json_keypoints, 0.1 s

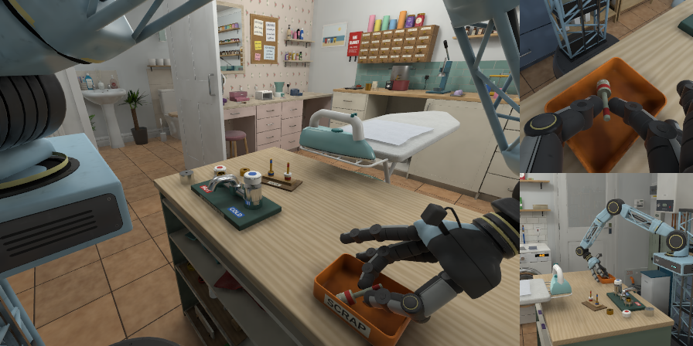R 462 -356 46, -52 56 -64, 71 71 5, 5, tips 0 -16 176, 30 98 176, 0 12 178, -30 94 177. Camera 129 -455 386, 59 70 -40, 76 -65 -1
{"arm": {"points": [523.6, -423.4, 123.8, 453.0, -364.3, 45.8, 470.3, -347.0, 47.1], "thumb": [0.0, -16.1, 175.8], "index": [30.3, 97.6, 175.6], "middle": [0.0, 11.7, 178.1], "ring": [-30.3, 94.0, 176.7]}}

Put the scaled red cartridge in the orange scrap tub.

{"arm": {"points": [523.3, -423.2, 123.9, 452.7, -364.2, 45.8, 470.1, -346.7, 47.2], "thumb": [0.0, -15.8, 175.4], "index": [30.3, 97.3, 175.8], "middle": [0.0, 11.7, 177.6], "ring": [-30.3, 94.1, 176.6]}}
